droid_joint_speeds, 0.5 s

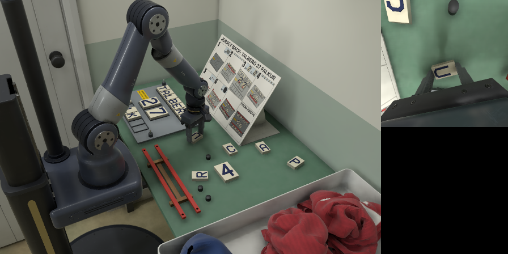R joints -11 41 103 0 37 82, 444 78 20, 0 0 -100, -94 -34 0, 55. Torso joints 480. Base. Camera -82 -910 925, 36 70 -61, 89 -46 0

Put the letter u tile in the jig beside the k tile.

[-0.02, -0.19, 0.01, 0.01, 0.18, -0.09, 0.59, 0.000, 0.000, 0.000, 0.000]
